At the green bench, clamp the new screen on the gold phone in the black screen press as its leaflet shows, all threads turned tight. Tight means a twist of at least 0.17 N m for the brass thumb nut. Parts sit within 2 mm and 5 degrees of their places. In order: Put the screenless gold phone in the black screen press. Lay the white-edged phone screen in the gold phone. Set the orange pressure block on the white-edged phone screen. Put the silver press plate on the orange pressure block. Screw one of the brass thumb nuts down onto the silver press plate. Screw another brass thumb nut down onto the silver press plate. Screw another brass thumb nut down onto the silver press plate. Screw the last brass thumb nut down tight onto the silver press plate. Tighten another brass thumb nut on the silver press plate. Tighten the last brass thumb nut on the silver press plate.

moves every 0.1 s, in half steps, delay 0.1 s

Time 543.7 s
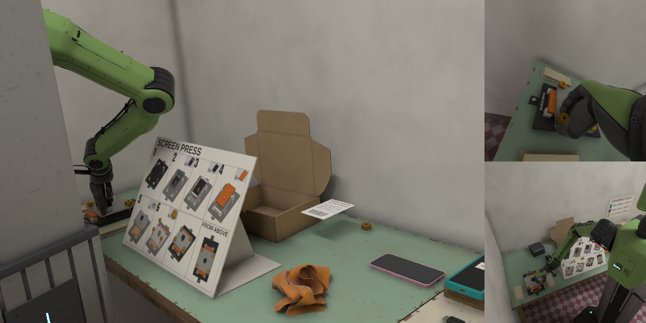C516 R382627599499600505453495588019t516530624i523564625m506564625r490540565e445536544

R499500503494560500500t501519494r500500497
R497498503492608501500r500500497
R499498504492620501500r500500497
R499498504494620500500
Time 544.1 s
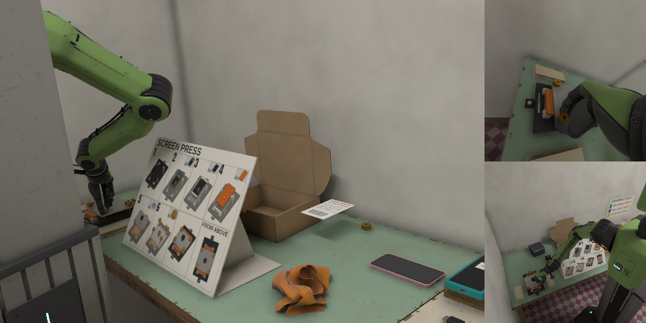C516 R382627599500600501498499600017t515531624i524563624m505563624r490540561e441543541

R499500504496620501500t502517494r500501497
R501500504498622501500t502517495i499494499m501495499
R499498503501622497500t502516495i499495499r500501498
R498498501506622492500r500501498
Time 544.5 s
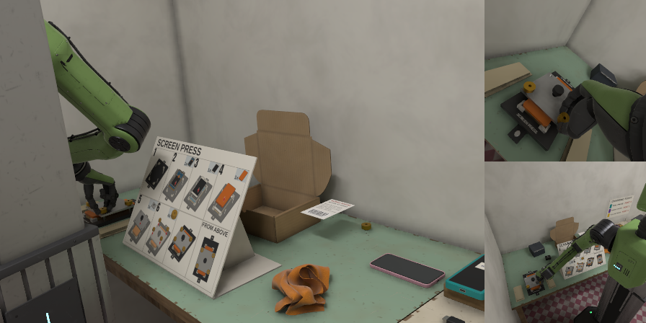C516 R382627599498600499573501569017t515531624i524563625m506563624r490541558e425559538

R496500501509612488500t502514496i499496499m500495498
R496498499505572490500t503512497i499497499m500496498r499501499
R497498499502530495500t503511497m500497498
Rt503508498m499495498
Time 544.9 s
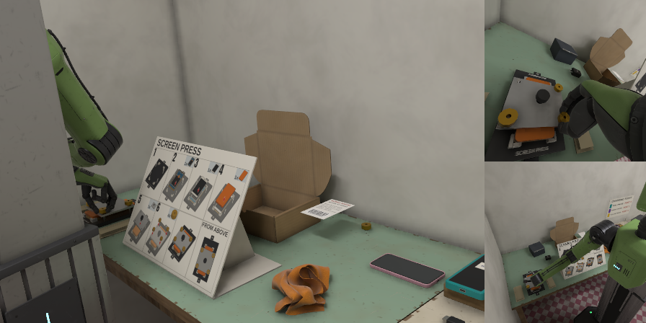C516 R381627599505600502599495513018t514532624i524564625m507565625r490543556e405566543

hold
R503498501498494501500t502507498i499497499m500496499
R505500502496456506500t500503500i500499500m501499500
R505500502493414511500t499500500i500501500m501501500
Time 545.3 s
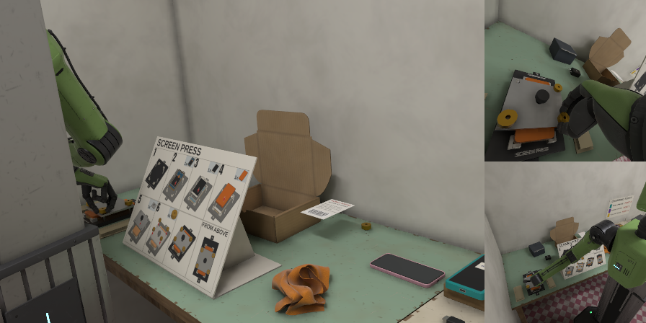C516 R381627599505600502599495516018t514531624i523564625m506564625r489543556e405566543

R504500501493388509500t500499500i500503500m500503500
R502500499495380504500t500499499i500503500m500503500
R502500499500380500500i500501500m500501500
R499500498504380499500t499502499
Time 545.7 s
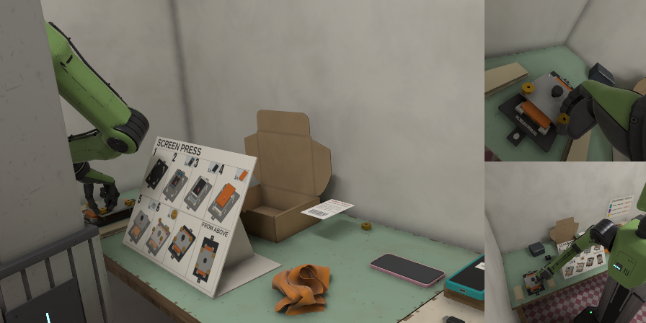C516 R382627600500600499550501586026t515527624i523567625m507567625r489543556e428556538

R501502496506382500500
R501502496507382502500t500501500i500498500m500497500r501497510
R501502497509380501500t501500500i500499500m500499500
R501500497510396503500t501508498i500498499m500497499r500499507
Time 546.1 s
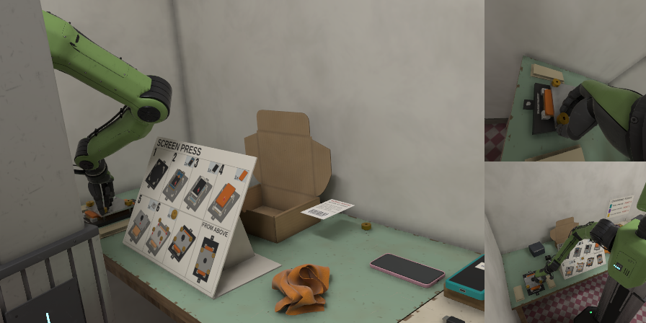C516 R382627599500600504469496595023t515527624i523565625m507565625r490540564e443539543

R500498500503474501500t502520494i499492498m499492497r500501499
R498500501494560500500t503530489i498487496m499487495r500500497
R494498502492608501500t504530488i498486495m499489495r500500497
R496498501492618501500t505529489i498487496m500491496r500500497
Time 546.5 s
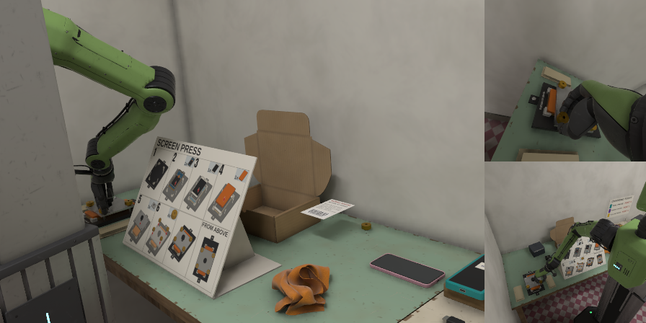C516 R382627599499600503478497597016t513531623i523563624m506561623r490540563e443538543

R497498503494620500500t505526490i499488496m500492497r500500497
R497498503494620502500t505522492i499490497m500494498r500501497
R497500503498620501500t505519494i499492498m500496499r500501497
R497500503501620497500t505515495i499494498m500497499
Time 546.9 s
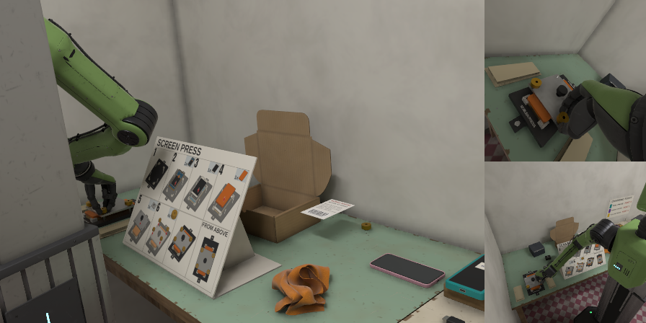C516 R382627599499600499557502582016t513531624i524563624m506561624r490541559e430556538

R497498503506620492500t505513496i499496499m500498499r500501498
R495498504507604489500t504509498i499497500m500499500
R499498504501526497500t501503500i500499500m500499500r500500501
R501498504496442506500t500499500i500500499m500499500
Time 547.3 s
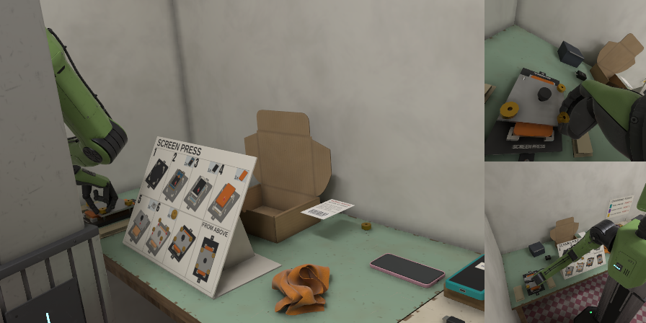C516 R381627599504600502598496522018t513531624i524564625m506564625r490542557e408565542

R505498502494394508500t499497500i500501499m500499499
R502500499496382506500t500498499i500503500m500501499
R499500498500380500500i500502500
R497500499504380499500i500499500
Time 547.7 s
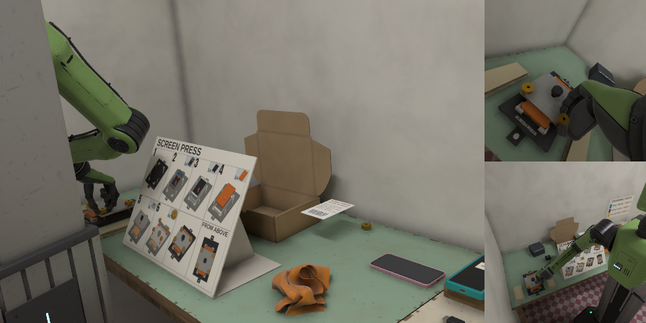C516 R382627599499600499559502581023t513527624i524566624m506564624r490542558e423559539

R499500498506382500500i500499500
R501502496506382500500t502499501i500499501m500499501r500499508
R501502497509382501500i500498501
R501500497510398503500t502503500i500501500m500501500r500499506
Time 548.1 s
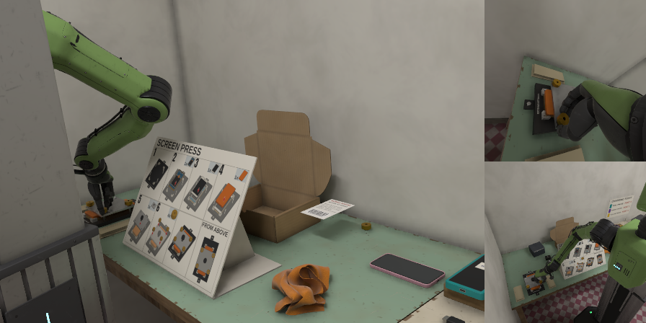C516 R382627599500600503479497598024t514526624i524565625m506564625r490541563e441543541

R500500500501476502500t502516496i499495498m500495498r500500499
R501500502494560500500t500503500i500499500m501499501r500500501
R498498501491608499500t500506499i500498500m500499500r500500501
R498498501492618501500t503517495i499493498m500495498r500500498
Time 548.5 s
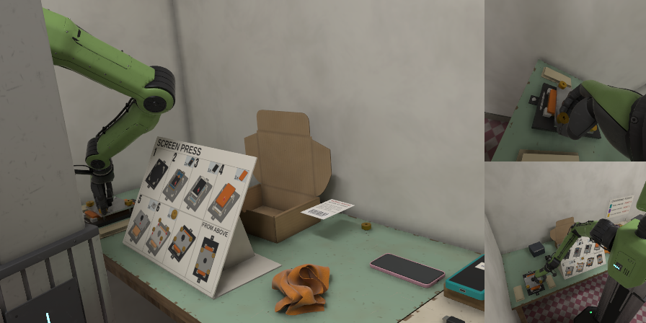C516 R382627599499600503477497597020t514529624i524564625m506563625r490540565e443538543

R496500501492620503500t504525491i498488496m499490495
R497500503494622502500t505521493i498490497m500492496r500500497
R499498503497622499500i498490497m500492497r500500497
R497498503501620496500t506518494m500493498
